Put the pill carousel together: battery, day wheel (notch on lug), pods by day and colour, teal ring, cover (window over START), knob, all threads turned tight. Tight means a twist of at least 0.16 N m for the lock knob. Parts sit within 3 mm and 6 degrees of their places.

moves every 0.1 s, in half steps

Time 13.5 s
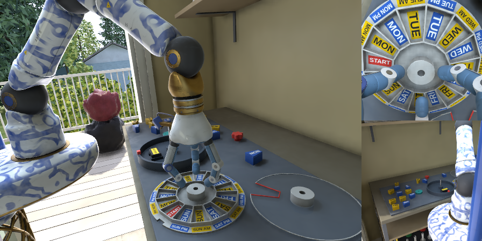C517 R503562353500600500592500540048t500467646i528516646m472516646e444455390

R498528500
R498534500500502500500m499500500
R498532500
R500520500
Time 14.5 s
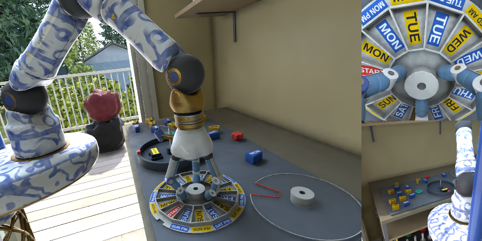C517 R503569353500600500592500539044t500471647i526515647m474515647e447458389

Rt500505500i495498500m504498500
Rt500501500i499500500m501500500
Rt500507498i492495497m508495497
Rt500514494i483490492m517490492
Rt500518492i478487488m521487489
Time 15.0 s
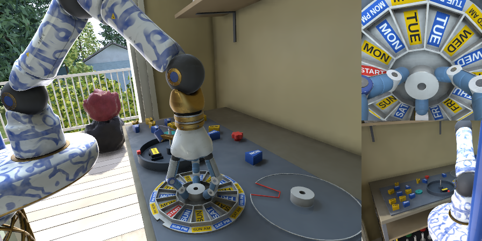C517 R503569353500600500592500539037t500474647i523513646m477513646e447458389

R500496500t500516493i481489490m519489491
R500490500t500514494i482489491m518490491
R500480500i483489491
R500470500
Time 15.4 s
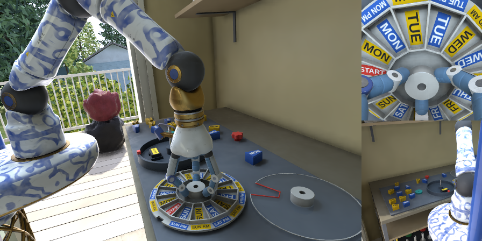C517 R503568353500600500592500539035t500475646i522513646m478513646e446457389

R498458508m517490492e486482517
R493448521500504500500
R488444542500510500500
R483442566500514500500
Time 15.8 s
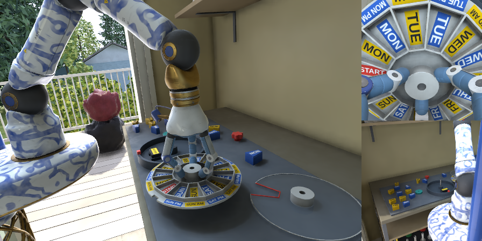C517 R501557358500600500593500536035t500475646i522513646m478513646e441451394

R479442583500518502500
R477442591502520502500
R477448591502520500500
R477452593500520500500
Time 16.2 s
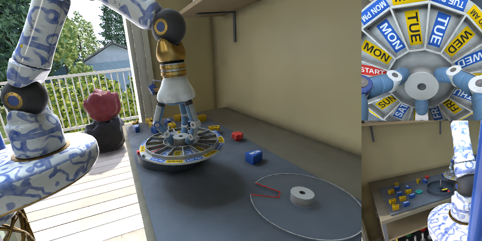C517 R497546374500600500597500524035t500475646i522513646m478513646e430442404

R476462595500522502500
R477474593502522502500
R478488589502520500500
R478502587502518500500
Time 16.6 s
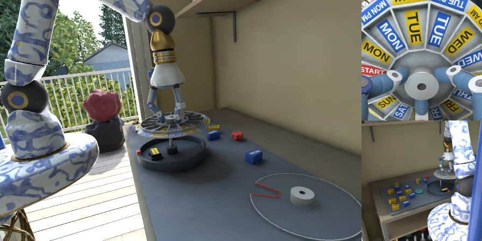C517 R491538397500600499600500506035t500475646i522513646m478513646e419437411

R481514574502516500500
R488520551502512500500
R494516525
R498508510
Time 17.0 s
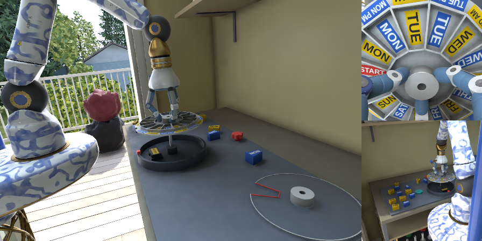C517 R488542409500600500600500497035t500475646i522513646m478513646e418436414

R500502502500500500500
hold
hold
R498504500500498502500
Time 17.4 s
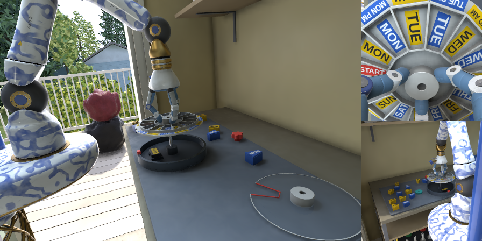C517 R488542410500600500600500497035t500475646i522513646m478513646e418437414

R498510500
R500514500500498500500
R500520500
R500532500
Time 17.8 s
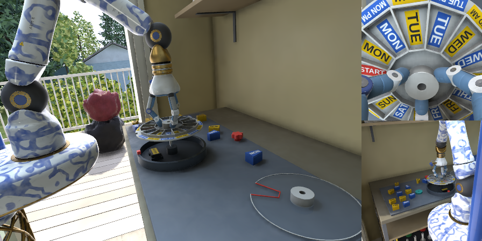C517 R487547410500600500600500498035t500475646i522513646m478513646e420437415

R500542500
R500544500
R500544500
R500534500
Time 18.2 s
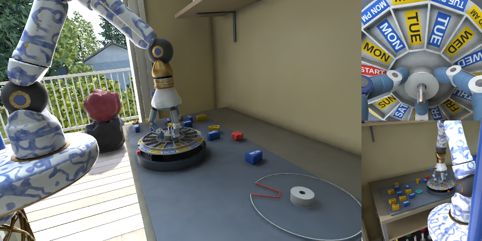C517 R487557410499600500600501498035t500475646i522513646m478513646e425440416

R500524500
R498516500
R500512500
R500510500
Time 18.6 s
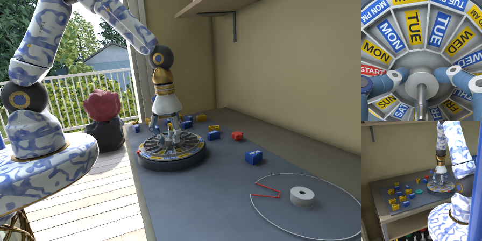C517 R487561410500600500600500498035t500475646i522513646m478513646e428442417

R500506500
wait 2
R500500500t500511496i487491494m513492494
Rt500504499i496497499m505497499
Rt500499500i501500500m499500500
Rt500499500i501501500m499501500
Rt500498500i501501500m499501500
Rt500498500i502501500m498501500
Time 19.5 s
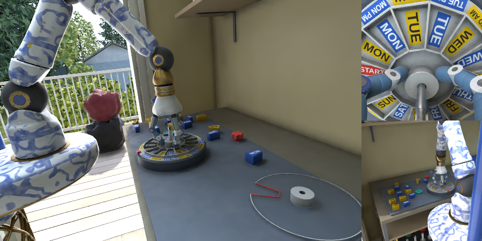C517 R487562410500600500600500498041t500472647i524514646m475514646e429442417

hold
Rt500498500
Ri501501500
Rt500498500i502501500m499501500
R500498500
R500488500
R500474500
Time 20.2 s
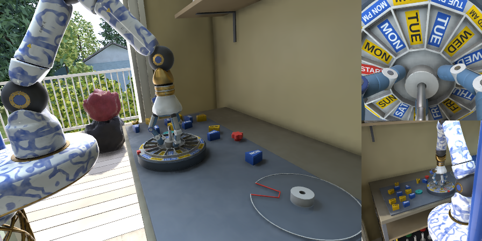C517 R487561410500600500600500498046t500469647i527516646m473515646e428442417

R498454500m499500500
R500436500
R500434500
R501444506
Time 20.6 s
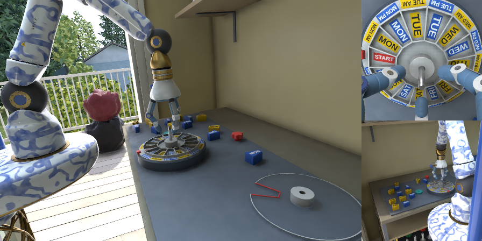C517 R487548410500600500600500498047t500469647i527516646m473515646e421438415

R502464525500496502500
R505484550500492502500
R509496580500488500500
R510502601500484500500
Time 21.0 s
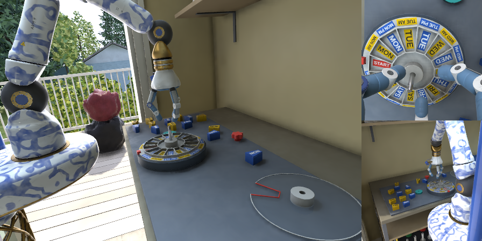C517 R488543421500600499600501504047t500469647i527516646m473515646e419437418

R510510609500484500500
R512516611500484498500
R511522613500482498500
R510526611502482500500
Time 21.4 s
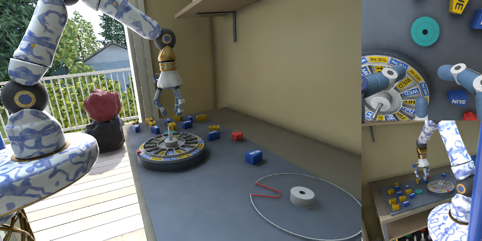C517 R490547445500600499599500517047t500469647i527516646m473515646e423442427

R510528611502484500500
R512528611502484498500
R512528611502482498500
R512528611502482500500
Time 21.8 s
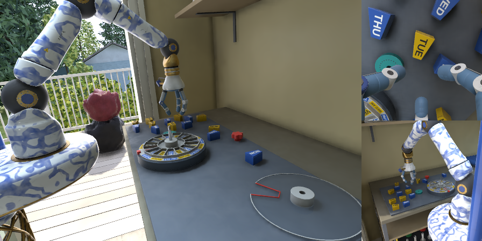C517 R492553470500600499596501529047t500469647i527516646m473515646e429450439

R511530613502484500500
R512528611502484498500
R511524607502484498500
R510520599500484498500
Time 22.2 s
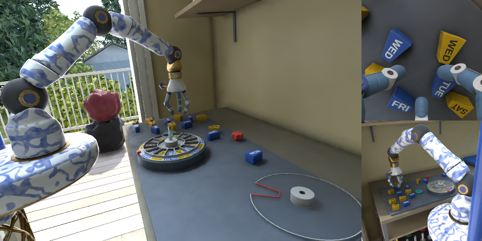C517 R494559492499600499592501540047t500469647i527516646m473515646e434463451

R508514574500488498500
R504508546502494498500
R501502521
hold
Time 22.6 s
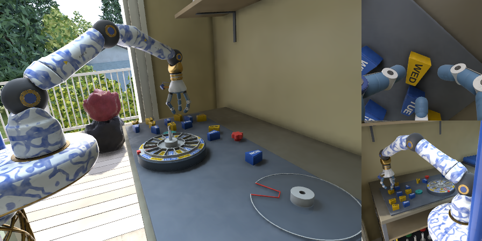C517 R495562507500600499588501547047t500469647i527516646m473515646e436471457

hold
hold
R502500498500498500500
Rt500496500i494497500m508496501
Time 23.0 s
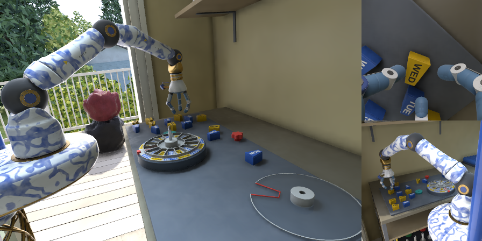C517 R495562507500600500588500547047t500469647i527516646m473515646e436471457

R500500500m507496501
Rm508496500
Rm506497499
Rt500499500
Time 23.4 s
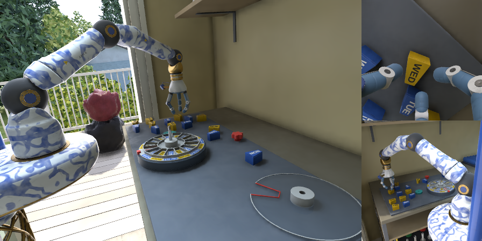C517 R495562507500600500588500547040t500465647i522513646m480511647e436471457

hold
hold
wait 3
R500510500
R500524500
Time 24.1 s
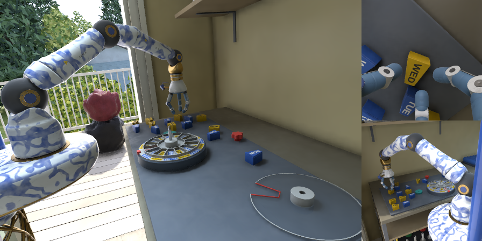C517 R495562507500600500588500547038t500464647i521513646m483510646e437472457

R500528500
R500524498
R500516498
hold
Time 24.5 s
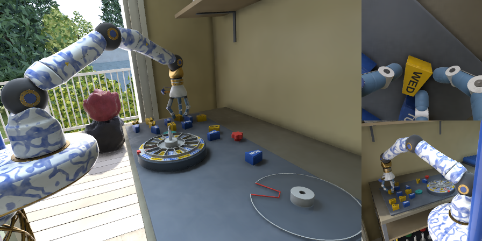C517 R495568507500600500588500547038t500464647i521513646m483510646e438474458

hold
hold
Rt500508500i494496500m505497500
hold
hold
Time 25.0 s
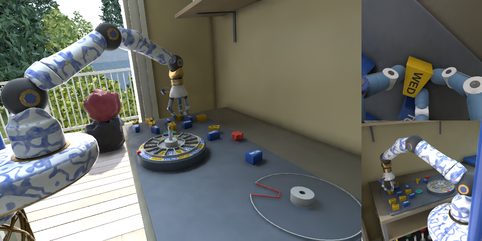C517 R495568507500600500588500547028t500470647i517510647m486508647e438474458

Rt500503500i496498500m503498500
Rt500505499i495496499m505496499
Rt500506499i494495499m506495499
Rt500508498i494494499m506494498
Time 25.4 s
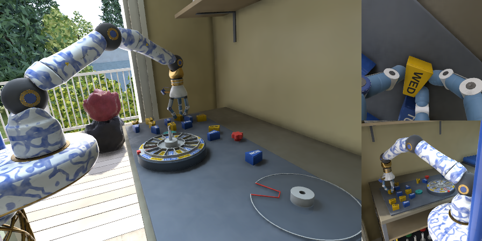C517 R495568507500600500588500547024t500470647i514509647m489507648e438474458

Rt500509497i495494498m506494497
Rt500510496i496494497m505494496
hold
hold
hold
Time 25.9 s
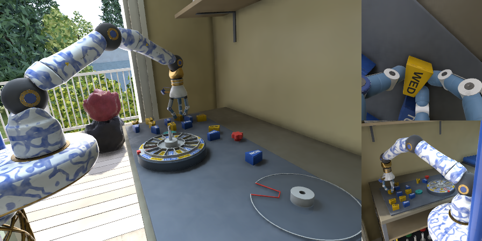C517 R495568507500600500588500547022t500471647i513509647m489507647e438474458

R500494500
R500486498
R500476484500504500500
R498468463500510500500
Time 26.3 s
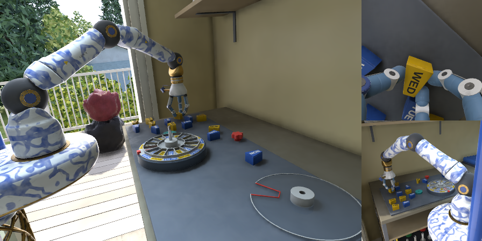C517 R495565505500600500589500546022t500471647i513509647m489507647e437471457

R499458434500520500500e478444470
R496452409500528500500
R495452394500532500500
R497454387500534502500
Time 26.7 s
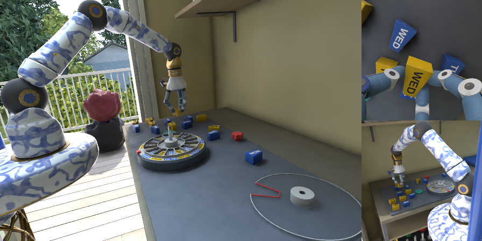C517 R495554484501600500597499525022t500471647i513509647m489507647e432457448

R497462387498534502500
R497474387498534502500
R495486386498534502500
R495494386498534500500
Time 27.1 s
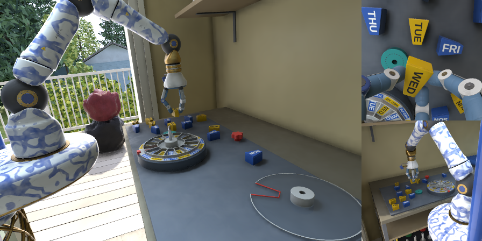C517 R494549459500600500600500499022t500471647i513509647m489507647e427447436

R497500388498532500500
R497504388500532502500
R496506390500532502500
R496506399498530502500
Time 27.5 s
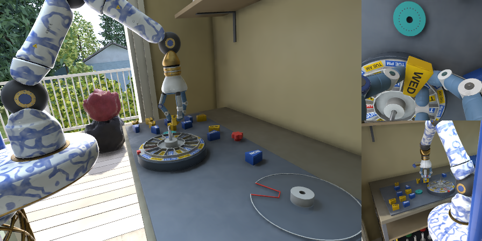C517 R494550434500600500597500475022t500471647i513509647m489507647e425443427

R498502426498524500500
R500502455498514500500
R499500479498506502500
R499500494
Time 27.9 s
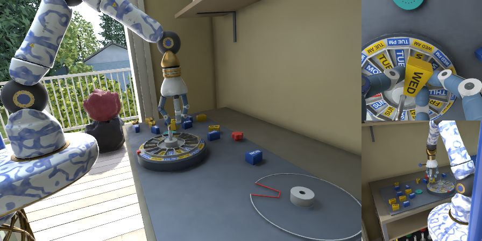C517 R494550425500600499594500465022t500471647i513509647m489507647e426442424

hold
hold
R500514500
R500526500500502498500
R500528500
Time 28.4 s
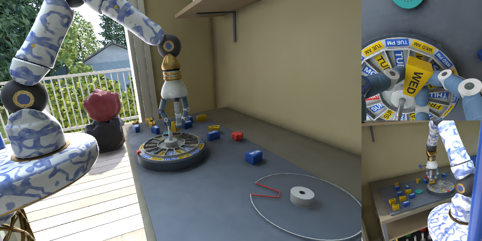C517 R494553425500600499594500465022t500471647i513509647m489507647e427443425

R500524502500500500500
R500520502
R500514500
R500510498
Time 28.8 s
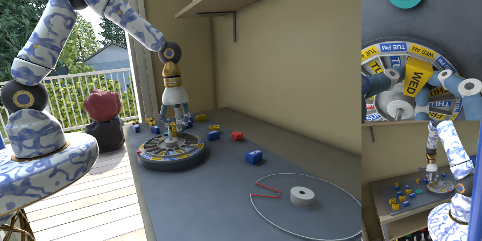C517 R494558425500600499594500465022t500471647i513509647m489507647e429444425

R500506500
R500502500
hold
hold
Rt500487500i507504500m493504500
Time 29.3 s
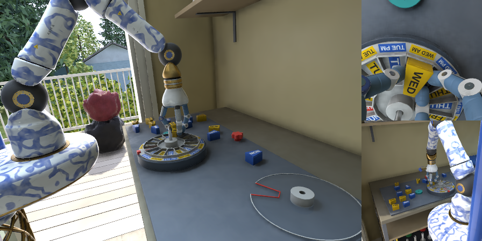C517 R494559425500600499594500465022t500471647i513509647m489507647e430445426

Rt500487499i506504499m494504499
Rt500487499i506504499m494504499
Rt500497499i506503500m496502500
Rt500504501i503501501m499500501
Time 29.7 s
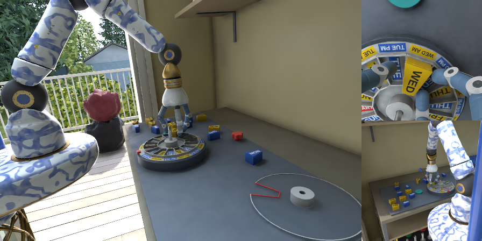C517 R494559425500600499594500465041t500457646i520512646m483511646e430445426

Rt500506501m500499501
Rt500505500
Rt500503500
hold
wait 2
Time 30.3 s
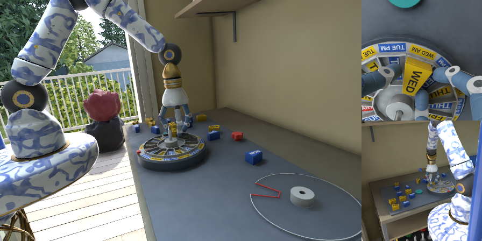C517 R494559425500600499594500465037t500464647i521513647m483510647e430445426

R500480500
R500464502
R493466515500496500500
R485478531500492500500
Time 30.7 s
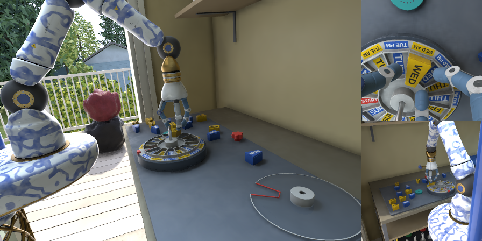C517 R493554426500600499594499465037t500464647i521513647m483510647e426443425

R473490555500486500500
R463498580500480500500
R458504593500478500500
R456508597500476500500
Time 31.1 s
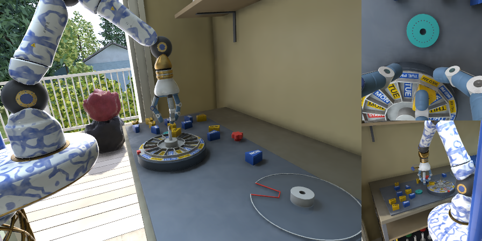C517 R485552443501600499598499479037t500464647i521513647m483510647e421441428

R456514595502476500500
R456518597502476502500
R457524597502476502500
R457526597502476500500
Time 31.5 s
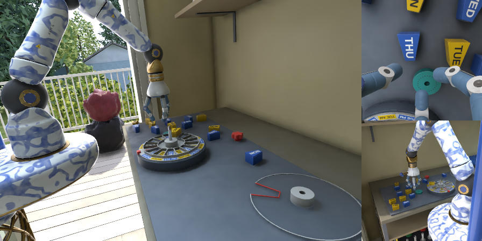C517 R476556461500600499600500496037t500464647i521513647m483510647e418442436

R456522595502478500500
R460518587502478500500
R471512563502484500500
R483506539502490500500
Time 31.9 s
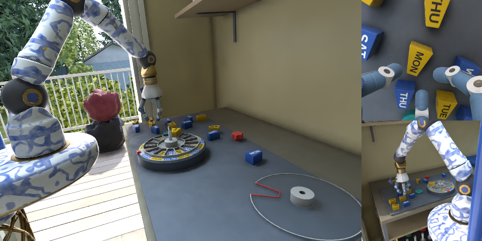C517 R467561481500600499599500513037t500464647i521513647m483510647e417446443

R492504519
R497502505
R500498500500500500500
R500498498
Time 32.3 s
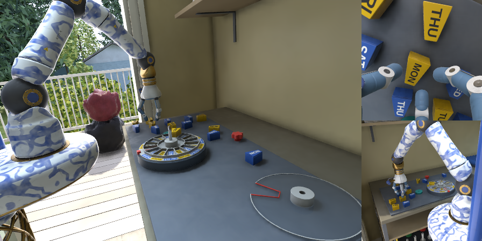C517 R465561485500600500599500515037t500464647i521513647m483510647e417446445

R500502498
R500512500
R500522500
R500526500
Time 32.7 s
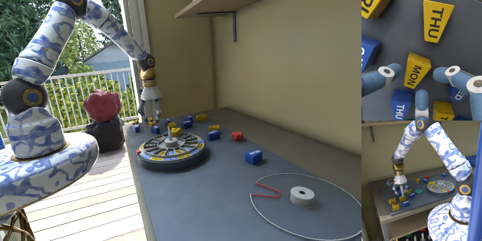C517 R465564485500600500599500515037t500464647i521513647m483510647e418447446

R500526498
R500516498
hold
hold
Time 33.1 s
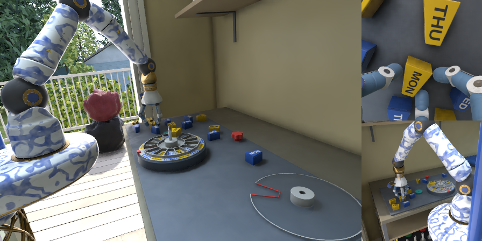C517 R465567484500600500599500515037t500464647i521513647m483510647e419449447

Rt500507500i494496500m505497500
hold
hold
Rt500503500i496498499
Rt500505499i495496498m503497499
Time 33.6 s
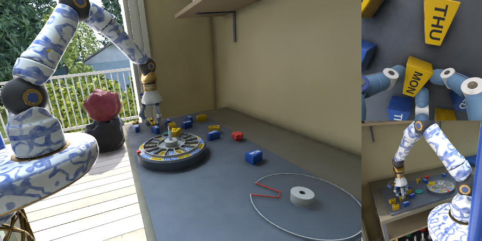C517 R465567484500600500599500515026t500470647i515510647m487508647e419449447

Rt500507499i494495498m504496499
Rt500508498i495494497m505495498
Rt500509497m505495497
Rt500510497i497494497
Rt500510496i499494497m504494496
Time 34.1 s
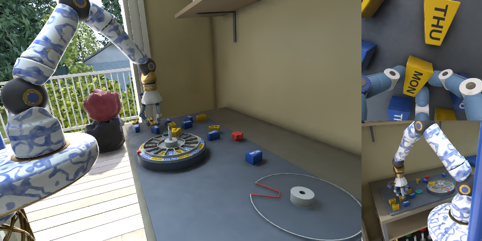C517 R465567484500600500599500515023t500471647i514509646m489507647e419449447

hold
hold
R500492500
R500480498500498500500
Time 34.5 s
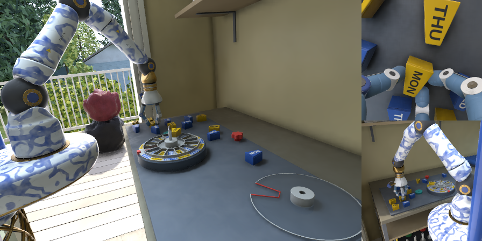C517 R465567484500600500599500515023t500471647i514508645m489507646e419448447

R500462484500492500500
R502448464500484500500
R505442433500468500500
R507446405498456500500
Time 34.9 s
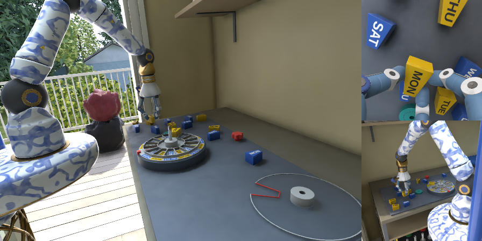C517 R466556476500600500596500529023t500471647i514508645m489507646e415442437

R506460391498450502500
R507474387498446502500
R510488385498446502500
R510496383496446499500
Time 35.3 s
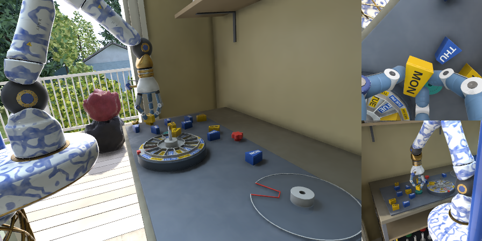C517 R468550451500600499577500564023t500471647i514508645m489507646e412436423

R508500383496446499500
R508500385496446501500
R509500387496446501500
R509502395498450500500
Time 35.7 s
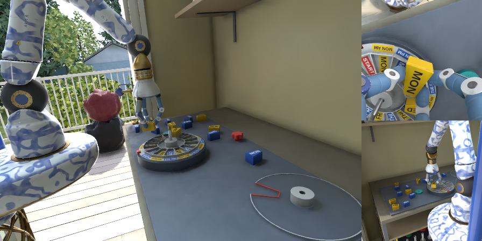C517 R470550429501600498548501587023t500471647i514508645m489507646e409433413

R505500423498464500500
R503500451498478500500
R503500478498490500500
R502500492
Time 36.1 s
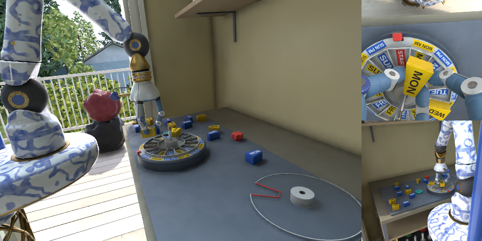C517 R471550414501600498526502597023t500471647i514508645m489507646e409433410

R500500498498500500500
hold
R500502502
R500514502
